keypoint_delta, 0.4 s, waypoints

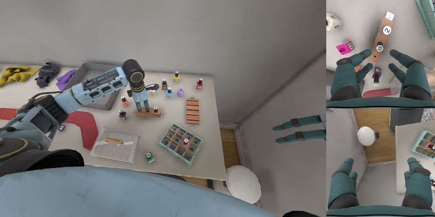R 390 350 112, 0 100 0, -97 0 23, 112, tips 19 -66 131, 19 66 131, -19 66 131, -19 -66 131. L -114 540 357, 0 100 -1, 26 -1 -97, 38, tips 18 27 131, 19 -27 131, -19 -26 131, -19 27 131. Base. Camera 645, -2 85 53, 100 2 0

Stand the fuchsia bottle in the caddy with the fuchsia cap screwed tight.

R500500499500501501500500501t500500500i500500500m500500500r500500500 L499511499502501508498499498t500500500i500500500m500500500r500499499 B500500500
